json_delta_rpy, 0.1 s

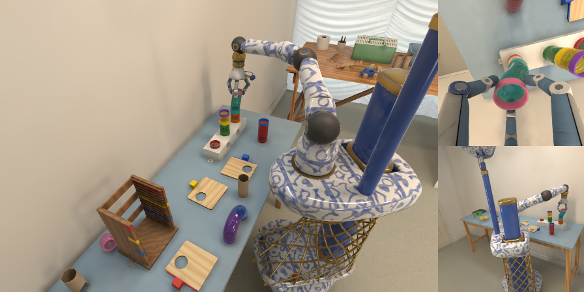R 246 -549 217, 5 3 -100, 98 19 6, 50, tips 0 -32 145, 29 17 146, -28 16 146. Base. Camera 478 652 903, -7 -76 -65, -99 14 -5

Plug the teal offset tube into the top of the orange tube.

{"arm": {"position": {"x": 0.1, "y": -0.1, "z": 9.6}, "grip": 0.42, "thumb": {"thumb_x": 0.0, "thumb_y": -6.5, "thumb_z": -0.1}, "index": {"index_x": 6.9, "index_y": 3.6, "index_z": 0.0}, "middle": {"middle_x": -7.3, "middle_y": 3.0, "middle_z": 0.0}}}
